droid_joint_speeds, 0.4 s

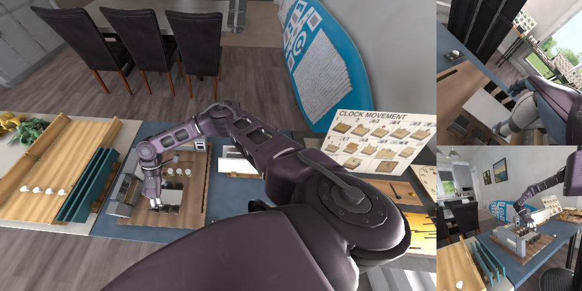R joints 70 7 -103 84 111 -64 -85, 328 105 119, -1 2 -100, -88 47 2, 65, tips 13 0 104, 20 78 105, 5 78 105, -8 34 55, -18 32 50. Torso joints 741. Base. Head -25 58. Camera 114 -30 688, 48 -22 -85, -42 -91 0

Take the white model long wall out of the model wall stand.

[0.00, -0.01, -0.01, -0.01, 0.01, 0.00, -0.01, 0.19, 0.000, 0.000, 0.000, 0.000, 0.000, 0.000, 0.000, 0.000, 0.000, 0.000, 0.000, 0.000, 0.000, 0.000, 0.000, 0.078, 0.000, 0.000, 0.000, 0.00, 0.00]
